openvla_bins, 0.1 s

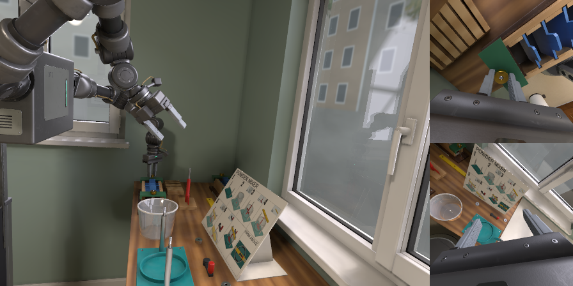R -137 -38 874, 58 71 40, 78 -34 -52, 90. L -357 178 1593, -9 98 16, -54 9 -84, 29. Base. Camera 580, 10 -98 -16

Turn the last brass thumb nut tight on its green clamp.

128 128 128 128 128 128 208 128 128 128 126 152 132 54 128 128 128
